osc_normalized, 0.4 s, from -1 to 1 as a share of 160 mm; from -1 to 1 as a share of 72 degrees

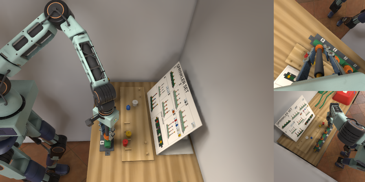R 459 -69 94, 0 0 -100, -81 59 0, 34. Base. Camera 507 -563 912, 10 69 -72, 100 -6 8

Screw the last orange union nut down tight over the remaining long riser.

[0.001, -0.001, -0.002, 0.000, -0.003, -0.676, 1.00, 0.000, 0.000, 0.000]
